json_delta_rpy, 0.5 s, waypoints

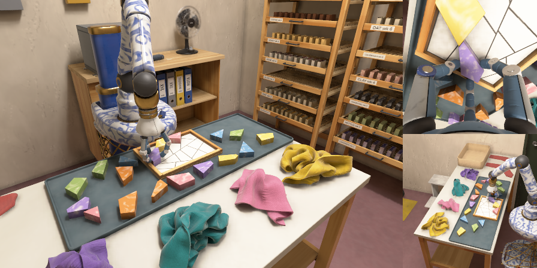R 420 -94 42, 0 0 -100, 100 6 0, 44, tips 0 -29 146, 26 15 146, -26 15 146. Base. Camera 1124 -415 531, -70 53 -48, 60 80 -1

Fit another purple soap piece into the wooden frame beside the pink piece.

{"arm": {"position": {"x": 3.4, "y": -8.9, "z": 26.4}, "rotation": {"roll": 0.0, "pitch": 0.0, "yaw": 0.8}, "grip": 0.40, "thumb": {"thumb_x": 0.0, "thumb_y": -7.8, "thumb_z": 0.0}, "index": {"index_x": 6.0, "index_y": 3.7, "index_z": 0.0}, "middle": {"middle_x": -5.9, "middle_y": 3.6, "middle_z": -0.1}}, "base": {"forward": -0.1, "left": -0.1, "turn_left": 0.0}}
